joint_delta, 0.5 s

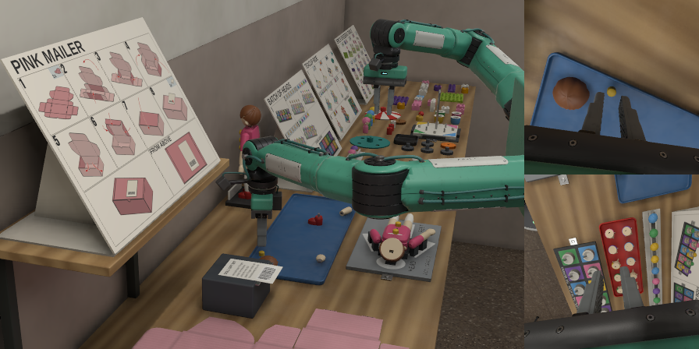R joints 131 75 -111 121 109 -102 -33, 436 -386 254, -1 -1 -100, 98 -18 -1, 23. L joints 88 13 -95 64 90 -85 -124, 715 48 47, -1 0 -100, 10 -100 0, 21. Torso joints 551. Base. Camera 538 1589 773, 11 -93 -34, -99 -12 1

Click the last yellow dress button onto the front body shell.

L483501497502486518503500 B500500500
